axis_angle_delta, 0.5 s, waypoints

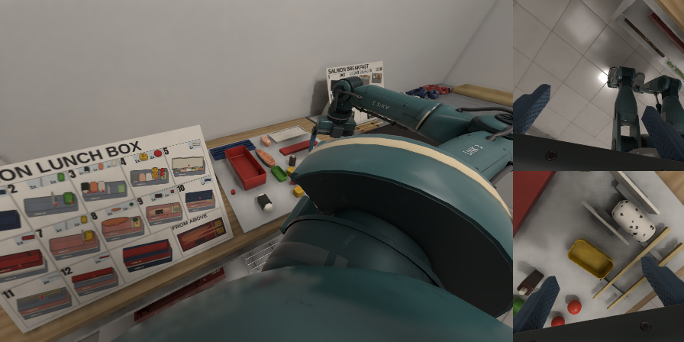R 185 -631 86, 2 -1 -100, -88 -47 -1, 98. L 273 330 224, 0 0 -100, 0 -100 0, 110. Base. Head -53 42. Camera 80 -67 446, 45 -59 -67, -80 -60 0

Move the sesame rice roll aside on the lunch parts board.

right position: -2.6 -5.0 -0.8; rotation: 0.02 0.00 -1.00 41.7; gripper: 6.5
left position: 0.0 0.0 0.0
